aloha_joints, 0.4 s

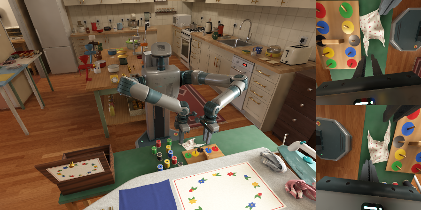R joints 117 13 -120 102 -67 63 -13, 562 -20 820, 0 0 -100, 100 -2 0, 2. L joints 104 30 -103 99 101 -83 -15, 609 138 822, -2 2 -100, -99 -14 1, 20. Torso joints 523. Base. Camera 1322 -366 1633, -82 21 -54, 27 96 -3
[1.815, 0.527, -1.806, 1.729, 1.767, -1.450, -0.267, 0.16, 2.049, 0.233, -2.101, 1.787, -1.166, 1.108, -0.220, 0.01, 0.523, 0.000, 0.000, 0.000]

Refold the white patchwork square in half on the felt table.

[1.798, 0.526, -1.810, 1.730, 1.751, -1.438, -0.275, 0.16, 2.049, 0.233, -2.101, 1.787, -1.166, 1.108, -0.219, 0.00, 0.524, 0.000, 0.000, 0.000]
